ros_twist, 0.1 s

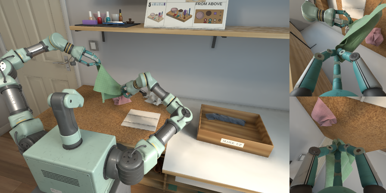R 554 4 182, 37 70 -62, -91 41 -8, 6, tips 0 -12 145, 9 5 145, -9 6 144. L 506 149 388, 40 -75 -53, -25 47 -85, 0, tips 0 5 148, 4 -7 147, -7 -7 149. Base. Camera -332 -365 666, 85 22 -47, 25 -97 1

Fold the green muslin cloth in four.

right_twist: {linear: {x: -0.057, y: -0.124, z: -0.010}, angular: {x: 0.10, y: -0.06, z: -0.08}}
right_gripper: {position: 0.041}
right_thumb: {thumb_x: 0.000, thumb_y: -0.068, thumb_z: 0.001}
right_index: {index_x: 0.038, index_y: 0.024, index_z: 0.005}
right_middle: {middle_x: -0.046, middle_y: 0.036, middle_z: 0.007}
left_twist: {linear: {x: -0.001, y: -0.004, z: 0.005}, angular: {x: 0.00, y: 0.00, z: 0.00}}
left_gripper: {position: 0.004}
left_thumb: {thumb_x: 0.000, thumb_y: 0.000, thumb_z: 0.000}
left_index: {index_x: 0.000, index_y: 0.000, index_z: 0.000}
left_middle: {middle_x: 0.000, middle_y: 0.000, middle_z: 0.000}
cmd_vel: {linear: {x: 0.000, y: 0.000}, angular: {z: 0.00}}
